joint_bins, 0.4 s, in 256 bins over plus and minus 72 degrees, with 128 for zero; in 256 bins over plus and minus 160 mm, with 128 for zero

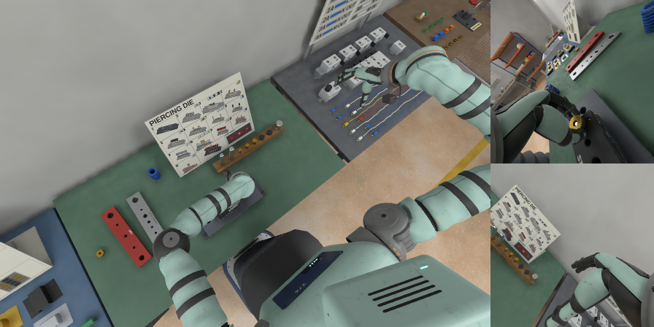R joints 43 128 -29 111 136 -67 33, 376 -441 1303, 0 0 -100, 100 0 0, 81, tips 13 -10 103, 20 89 104, 5 90 105. L joints 79 16 -92 85 131 -137 -126, 380 53 934, -1 0 -100, 10 -100 0, 22, tips 12 -22 105, 20 -56 106, 5 -57 105. Torso joints 355. Base. Camera 243 118 1844, 24 -28 -93, -61 -79 8

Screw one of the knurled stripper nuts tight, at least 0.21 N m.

128 128 128 128 128 128 128 255 128 128 128 128 128 128 128 128 128 131 127 126 121 135 134 134 89 129 134 128 128 123 128 128 124 128 128 128 128 128
